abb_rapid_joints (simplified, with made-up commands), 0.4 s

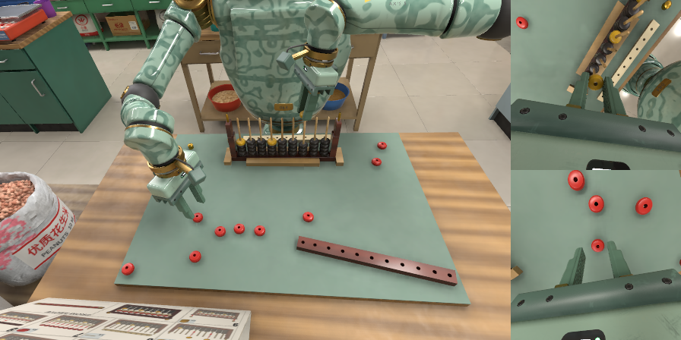R joints 60 28 -42 85 106 -131 15, 551 -197 70, 5 15 -99, 94 -34 -1, 36. L joints 104 31 -89 129 123 -97 58, 343 52 172, 6 -17 -98, -94 -34 0, 23. Torso joints 338. Base. Camera 902 6 563, -68 -11 -73, -8 99 -8
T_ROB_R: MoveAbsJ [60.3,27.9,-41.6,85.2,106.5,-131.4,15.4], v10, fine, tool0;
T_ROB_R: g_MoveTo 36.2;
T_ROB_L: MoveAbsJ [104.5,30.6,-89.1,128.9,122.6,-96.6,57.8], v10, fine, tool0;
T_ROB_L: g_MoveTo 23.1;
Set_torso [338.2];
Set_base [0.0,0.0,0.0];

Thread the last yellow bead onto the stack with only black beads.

T_ROB_R: MoveAbsJ [60.2,27.9,-41.6,85.1,106.4,-131.4,15.2], v10, fine, tool0;
T_ROB_L: MoveAbsJ [96.2,30.5,-92.9,129.3,110.9,-94.4,57.6], v150, fine, tool0;
T_ROB_L: g_MoveTo 0.0;
Set_base [0.1,-0.1,0.0];
